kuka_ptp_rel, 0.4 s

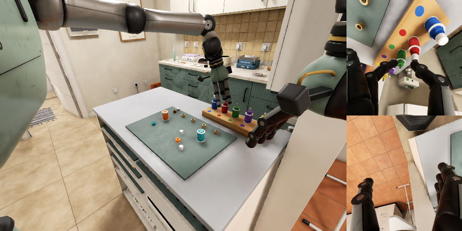R joints 122 40 -119 123 -71 16 80, 446 -191 245, 0 0 -100, 0 100 0, 126, tips 0 -75 145, 23 74 147, 0 74 147, -23 74 147. L joints 82 35 -89 59 -65 5 -21, 715 249 132, 23 -25 -94, 71 71 -2, 25, tips 0 22 144, 23 -96 135, 0 -21 147, -23 -102 129. Torso joints 863. Base. Camera 211 -253 422, 36 79 -49, 90 -44 -5

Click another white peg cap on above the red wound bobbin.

R: PTP_REL {A1 0.08, A2 0.12, A3 0.03, A4 0.25, A5 -0.02, A6 -0.04, A7 0.13}
L: PTP_REL {A1 1.02, A2 -0.48, A3 -0.17, A4 -1.96, A5 -0.86, A6 1.03, A7 -1.16}
L: GRIP(26.2)
